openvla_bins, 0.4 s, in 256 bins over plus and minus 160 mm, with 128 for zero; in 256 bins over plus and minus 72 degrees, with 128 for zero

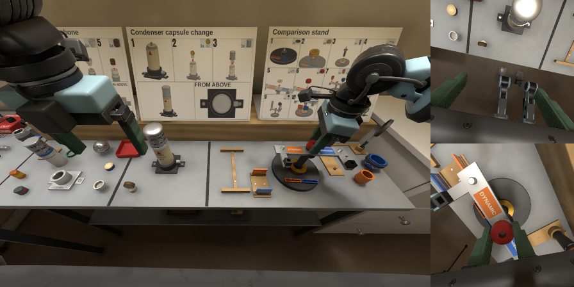R 288 4 418, 0 66 75, 33 -71 62, 32. L -195 6 264, 0 66 75, 100 1 -2, 110. Base. Head 1 49. Camera 464, 0 -66 -75

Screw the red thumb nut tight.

128 128 128 128 133 134 0 128 128 128 128 128 128 255 128 128 128 128 128
